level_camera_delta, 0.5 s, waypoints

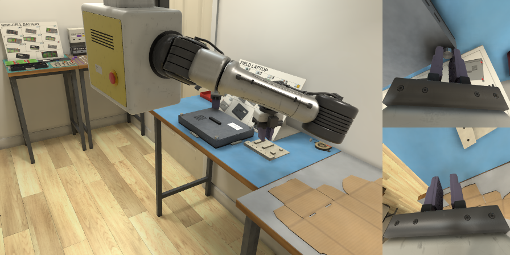R 289 500 976, 0 100 0, 97 0 24, 16. L 146 566 1435, 0 100 0, 18 0 98, 14. Base. Camera 624, 1 44 90, 100 -3 0

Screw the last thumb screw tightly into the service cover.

R500499501 L469501508500522500515 B500500500
